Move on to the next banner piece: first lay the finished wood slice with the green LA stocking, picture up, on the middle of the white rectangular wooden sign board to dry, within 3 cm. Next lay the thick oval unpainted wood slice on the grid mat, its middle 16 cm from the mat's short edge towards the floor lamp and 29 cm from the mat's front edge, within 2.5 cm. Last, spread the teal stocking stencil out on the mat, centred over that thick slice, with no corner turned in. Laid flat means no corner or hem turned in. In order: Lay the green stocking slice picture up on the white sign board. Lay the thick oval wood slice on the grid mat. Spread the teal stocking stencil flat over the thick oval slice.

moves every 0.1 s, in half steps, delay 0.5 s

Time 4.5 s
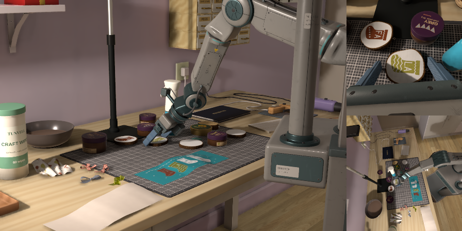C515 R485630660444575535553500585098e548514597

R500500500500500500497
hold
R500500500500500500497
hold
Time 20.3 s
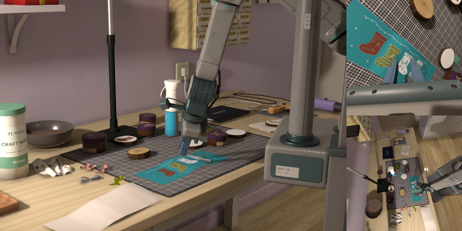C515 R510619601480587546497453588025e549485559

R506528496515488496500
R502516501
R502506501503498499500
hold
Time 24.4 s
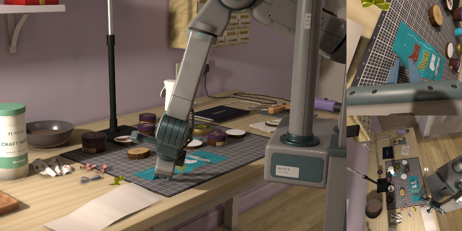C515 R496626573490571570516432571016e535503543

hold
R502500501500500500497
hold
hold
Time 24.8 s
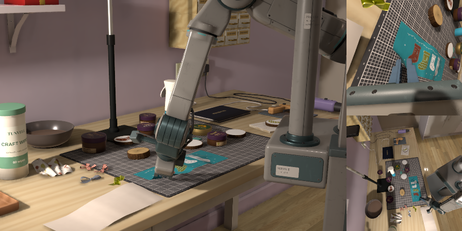C515 R496626573490571570516432571010e535503543

hold
R505482504499500506500
R508464512498502514507
R513444519496506522500
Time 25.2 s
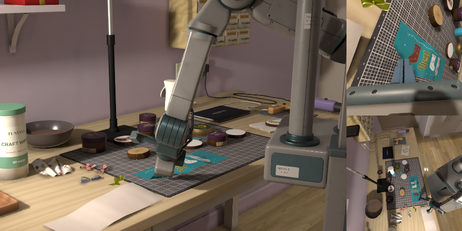C515 R496626573490571570516432571001e535503543

R517432525496508529500
R518428528496508527500
R518434528497506525500
R518440528497502516500
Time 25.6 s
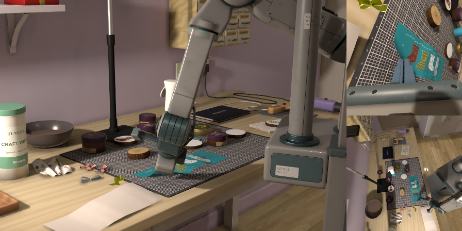C515 R496623574488571570518433572001e536502543

R517446530498498510500
R516450532497498507500
R517452534497498507500
R519454535497498507500
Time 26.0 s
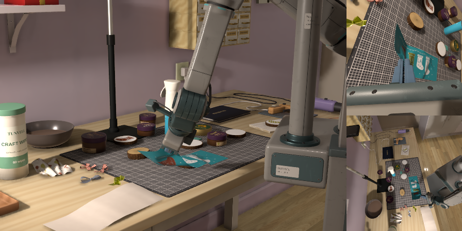C515 R499609579478569568534440572001e545488545

R522456539496498505500
R523460541497498503500
R522464543
R523466546498500504500
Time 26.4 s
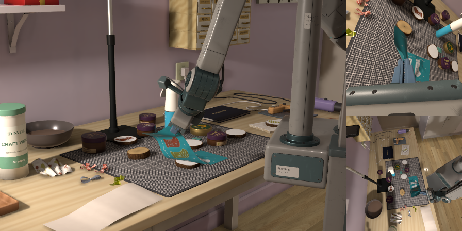C515 R503598586471569566539445574001e555477548

R525466547497500503500e542476509
R525466547
R524466544497500501500
R524466544497500503500
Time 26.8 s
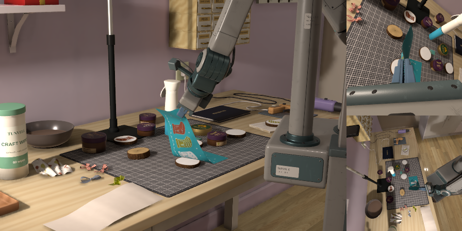C515 R508589594468570564539448576001e565469553

R525466547
R521470541499500502500
R516476532499500502500
R509486518499500502500
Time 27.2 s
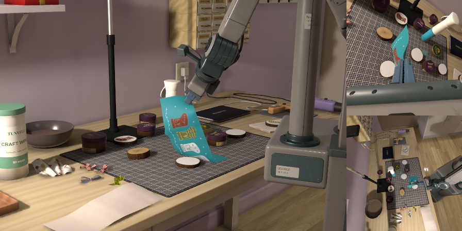C515 R513581604467571563540451577001e574464555

hold
hold
hold
hold
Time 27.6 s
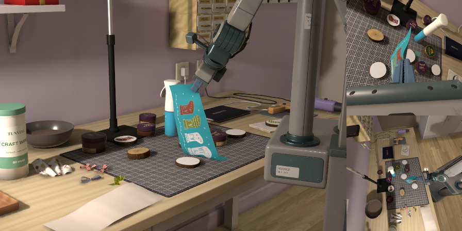C515 R517575613466571561541453578001e582460557

hold
hold
R498498499
hold
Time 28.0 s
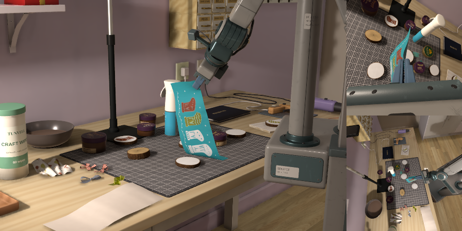C515 R518574615465571561541453578001e584459557

hold
hold
hold
R508488512499498502500
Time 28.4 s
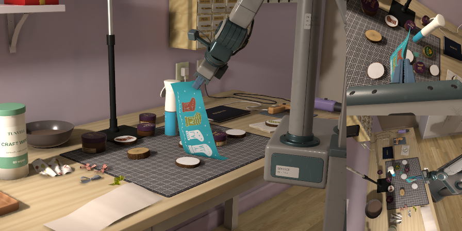C515 R518574615465571561541453578001e584459557

R516476527
R526462543500498504500
R530452554501498507500
R530446558501498507500
R529442555501496507500
R516430551501496507500
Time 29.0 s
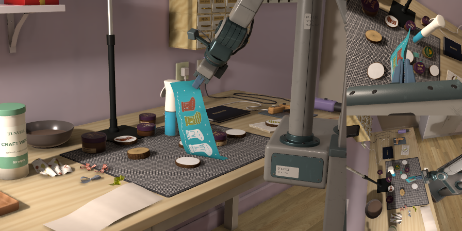C515 R518573615465571561541453578001e585459557

R500426548500498509500
R466452550497500507500
R436484557
R423500557497500501500
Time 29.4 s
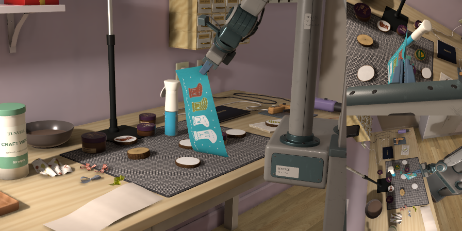C515 R525562628460569560541455579001e598455557

R429502553497502503500
R434500551497502503500
R433500555495502502500
R435502549
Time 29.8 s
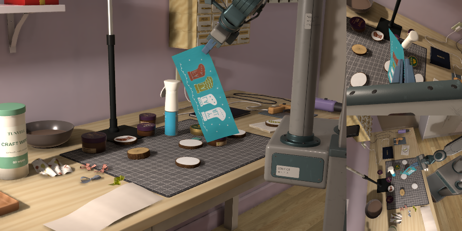C515 R524550637456567559542458580001e600454557

R452500537497500503500
R472500522
R489498510
R497500501
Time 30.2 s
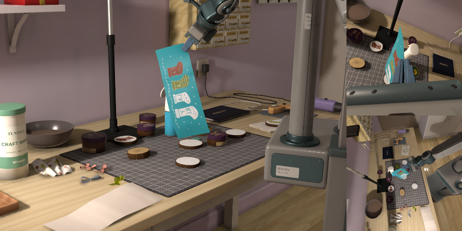C515 R508550649455568558544460581001e588460567

hold
hold
hold
hold
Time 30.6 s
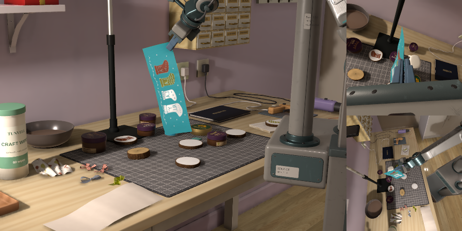C515 R497551658455569556545463582001e585466579

hold
hold
hold
hold
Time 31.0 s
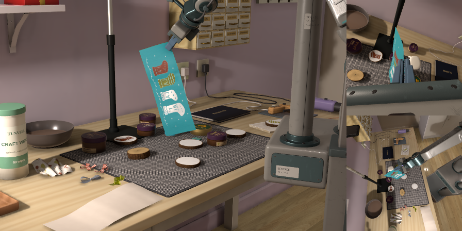C515 R496551658455569556545463582001e585466579

hold
hold
hold
hold
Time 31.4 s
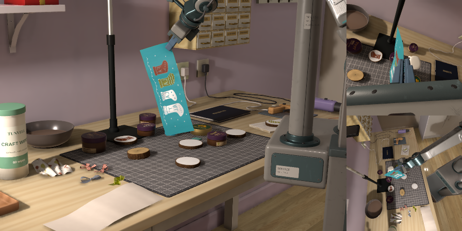C515 R497551658455569556545463582001e585466579

hold
hold
hold
hold
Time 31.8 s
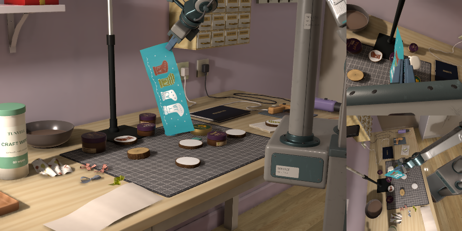C515 R497551658455569556545463582001e585466579

hold
hold
R500504500500494500500
R498508499500486500500
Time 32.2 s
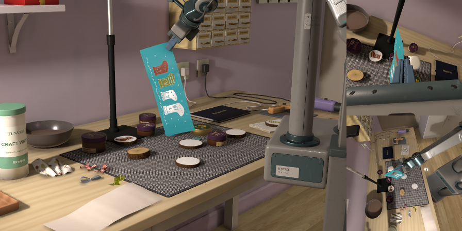C515 R497551658455569556545463582001e585466579

R496514498500480500500
R496518494500476500500
R493518490500478500500
R493520486499484502500
R489524477
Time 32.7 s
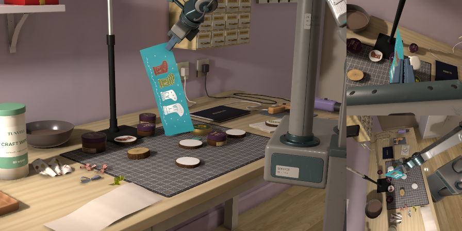C515 R496551657454569555543463582001e585466580

R485524471500498500500
R482524467
R484526468
R486526469
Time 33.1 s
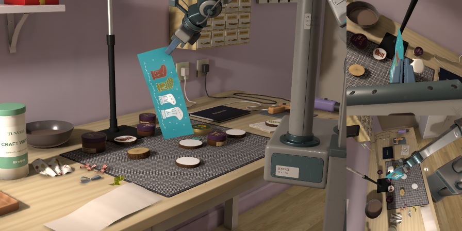C515 R495555657446569548530463588001e589467586

R484528468
R483536466
R479546459
R474560451
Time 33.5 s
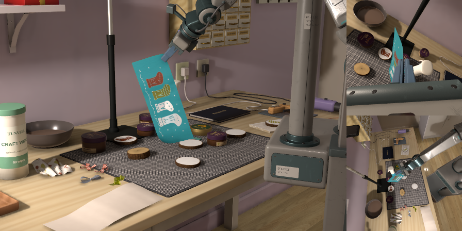C515 R492560651444569545527463589001e583467581

R469570444
R468572441500500500500
R472570445
R480554458
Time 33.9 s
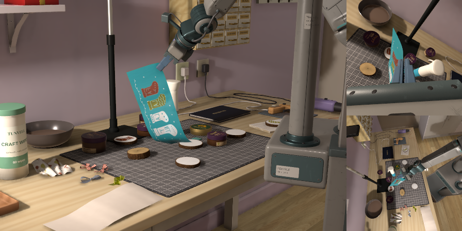C515 R489567644444569546527463589001e571469570

R485536471
R493518486
hold
hold
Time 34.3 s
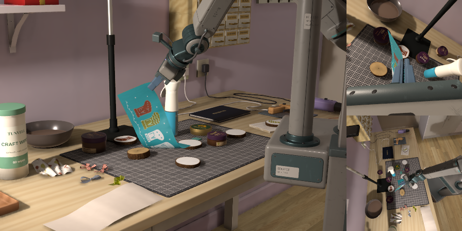C515 R482580632444569546527463589001e554479555

hold
R501500498
R502498501
R507488510
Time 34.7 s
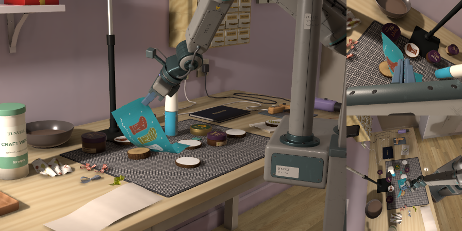C515 R479589626444569546527463589001e547485548

R516476523
R527460537
R535448547
R539440553
R542436557
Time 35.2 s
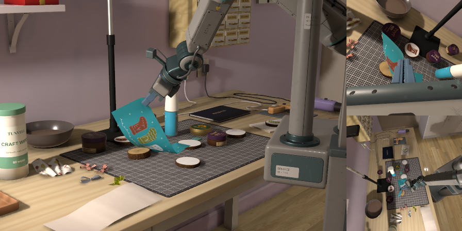C515 R479589626444569546527463589001e547485548

R541432559
R537432554
R524446538
R514466522e548484535
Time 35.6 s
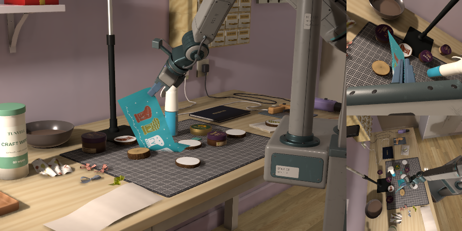C515 R484581633444569546527463589001e554479555

R507476514
R505478513e551492548
R510474516e563496560
R509472515e560500552
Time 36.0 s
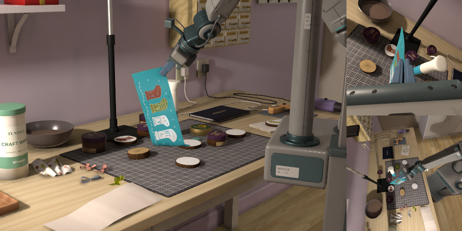C515 R493567645444569546527463589001e571469568

R502468519500500500500e552504546
R496460533500502500500e545510550
R491460542500506500500e531514547
R483476536500508500500e505518533
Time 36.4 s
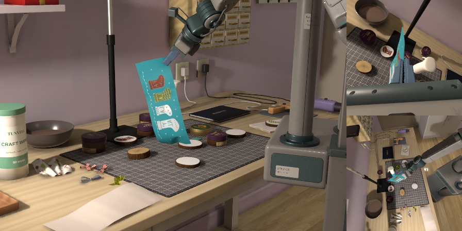C515 R495561649444569546527463589001e581466577

R479494521
R485500509
R497500503499502502500
hold
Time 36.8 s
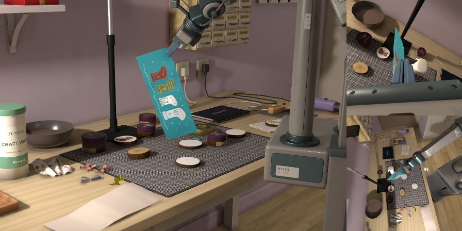C515 R496554654445569546528463589001e593467588

R501500498
hold
hold
hold
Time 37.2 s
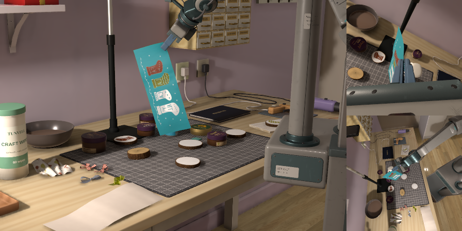C515 R492551660447569548531463588001e593470594

hold
hold
hold
hold
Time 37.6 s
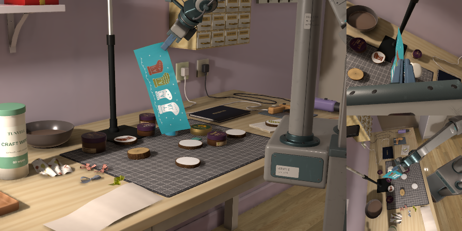C515 R492551660447569548532463587001e593470593

hold
hold
hold
hold
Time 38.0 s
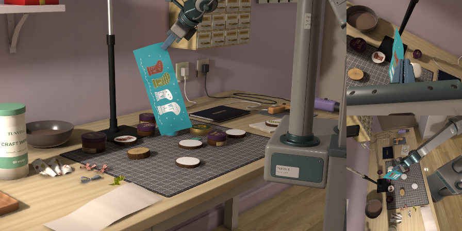C515 R492551660446569548532463588001e593470593

hold
hold
hold
hold
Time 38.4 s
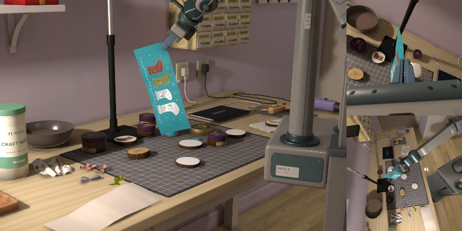C515 R492551660446569548532463588001e593470593

hold
hold
hold
R498516495500504500500
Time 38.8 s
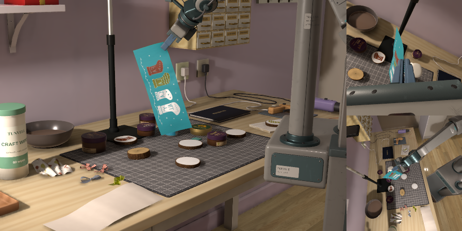C515 R492551660446569548532463588001e593470593

R494532489500506500500
R490536480
R488532474500502500500
R487528472
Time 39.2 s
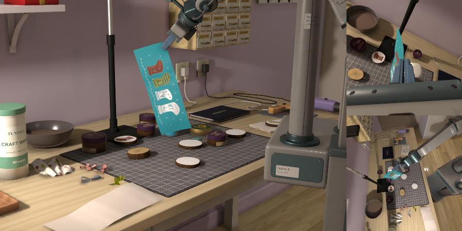C515 R492551660446569548532463588001e593470593

R484528468
R486530469
R486530469
R484536464
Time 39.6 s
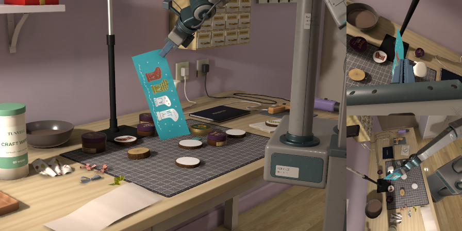C515 R491557657448569550534463587001e587470590

R483546457
R481558445
R480570434
R477570430
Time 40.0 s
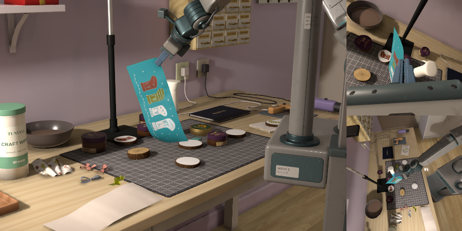C515 R488563650448569550534463586001e580470585

R477568434
R482554448
R490536465
R495516482
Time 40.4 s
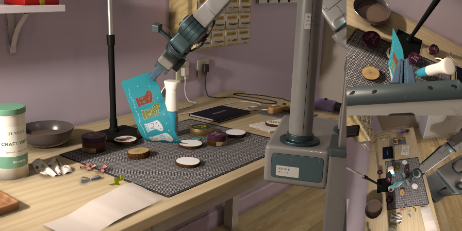C515 R484575640448569550534463586001e574473584

hold
R500500500
hold
hold
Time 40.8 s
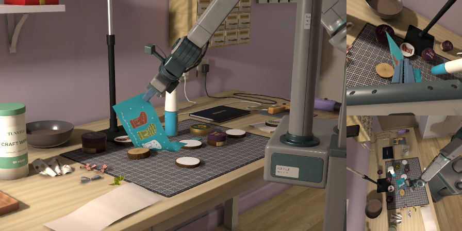C515 R479588627448569550534463586001e568480588

hold
R508486512
R518472528
R529456547
R537444559
R540434567
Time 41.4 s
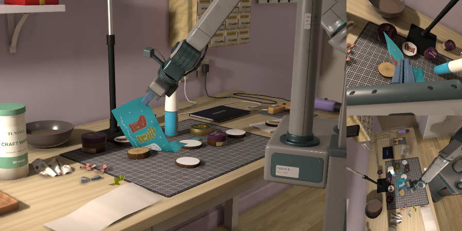C515 R479589626448569550534463586001e567481588

R541432569
R537434563e523470469
R531438556501500498500
R522442543e509480471
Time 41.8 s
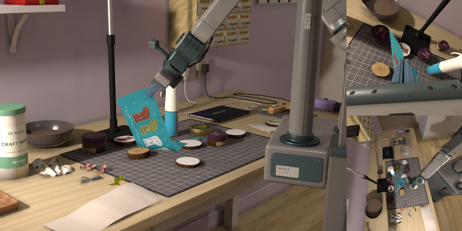C515 R483582633448569550534463586001e571478588

R512448532502500501500e537488515
R511458529e549494538
R510456527e546498534
R504458520500502500500
